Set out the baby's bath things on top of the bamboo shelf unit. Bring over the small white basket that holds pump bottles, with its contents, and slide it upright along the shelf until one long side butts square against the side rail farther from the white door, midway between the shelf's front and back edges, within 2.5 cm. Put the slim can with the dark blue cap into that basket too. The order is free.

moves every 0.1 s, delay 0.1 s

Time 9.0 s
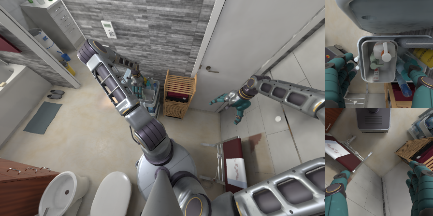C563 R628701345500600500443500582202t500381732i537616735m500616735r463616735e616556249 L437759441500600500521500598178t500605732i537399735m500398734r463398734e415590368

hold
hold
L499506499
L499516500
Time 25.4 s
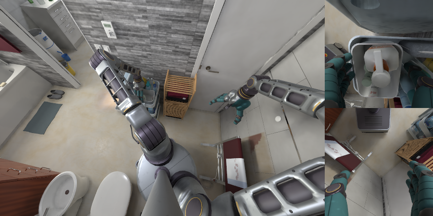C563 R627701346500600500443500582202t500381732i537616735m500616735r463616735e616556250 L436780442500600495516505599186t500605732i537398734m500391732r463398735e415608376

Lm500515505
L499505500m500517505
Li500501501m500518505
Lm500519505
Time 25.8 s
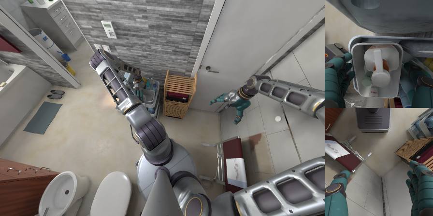C563 R627701346500600500443500582202t500381732i537616735m500616735r463616735e616556250 L436780441500600494516506599185t500605732i537398734m500391733r463398735e415608376

Lm500520505
Lm500521505
Lm500522505
Lm500522505
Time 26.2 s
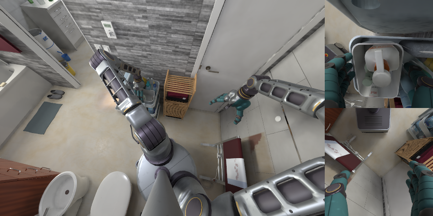C563 R627701346500600500443500582202t500381732i537616735m500616735r463616735e616556250 L436780441500600494516506599184t500605732i537398735m500393733r463398735e415608376

Lm500523505
Li500500499
Lm500522504
hold
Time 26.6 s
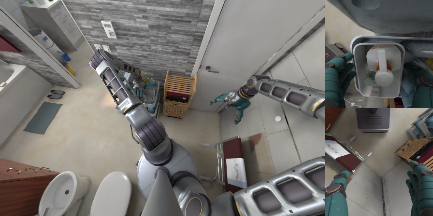C563 R627701346500600500443500582202t500381732i537616735m500616735r463616735e616556250 L436779441500600494516506599179t500605732i537399735m500397734r463398735e415608377

hold
hold
hold
Lm500517504
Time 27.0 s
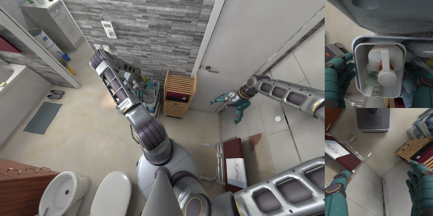C563 R627701346500600500443500582202t500381732i537616735m500616735r463616735e616556250 L436779441500600493516507599176t500605732i537399734m500400734r463398735e415608377

hold
Lm500516504
hold
Lm500515504
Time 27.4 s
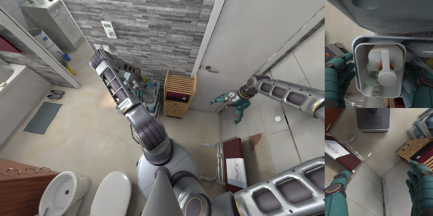C563 R627701346500600500443500582202t500381732i537616735m500616735r463616735e616556250 L436779441500600493516507598176t500605732i537399734m500400735r463398735e416608377

hold
Lm500515504
L499508500m500514504
hold
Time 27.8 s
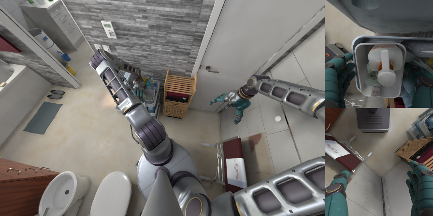C563 R627701346500600500443500582202t500381732i537616735m500616735r463616735e616556250 L436779442500600493516507598176t500605732i537399734m500400735r463398735e416608377

hold
Lm500513503
hold
hold
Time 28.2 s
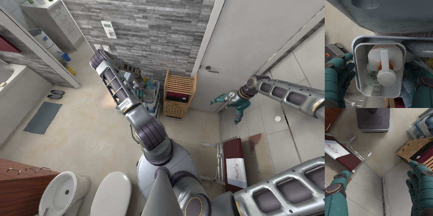C563 R627701346500600500443500582202t500381732i537616735m500616735r463616735e616556250 L436779442500600493516507598176t500605732i537399734m500400735r463398735e416608377

Lm500512502
hold
hold
Lm500511503
